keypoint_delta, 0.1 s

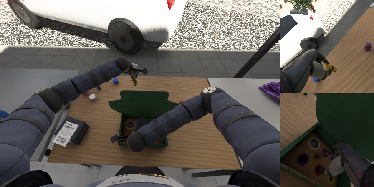R 12 657 220, 18 98 0, 3 0 100, 29, tips 16 17 124, 16 77 125, 6 44 64, -10 42 57, -22 41 52. L -33 558 512, 0 100 0, -33 0 -95, 5, tips 15 -32 124, 15 -61 125, 6 -44 65, -10 -41 58, -21 -40 52. Base. Head 0 54. Camera 706, 0 81 58, 100 0 0

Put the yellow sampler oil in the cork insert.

R502477500500500507499500493t499504500i499497500m500500510r501498509l501498508 L542477471501501505498501495t501487496i502512496m500500497r499499500l500500500 B500500500 E500499
